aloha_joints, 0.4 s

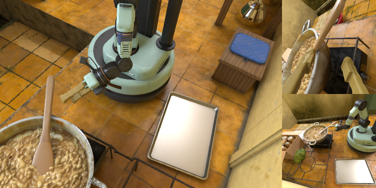R joints -30 20 137 77 -56 42, 409 -7 291, 74 -50 -44, -55 -8 -83, 55. Torso joints 9. Camera 659 366 924, -52 -23 -82, -50 86 8
[-0.524, 0.352, 2.383, 1.347, -0.973, 0.741, 0.55, 0.009]

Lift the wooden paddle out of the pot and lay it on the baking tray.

[-0.623, 0.349, 2.245, 1.618, -1.147, 0.773, 0.55, 0.009]
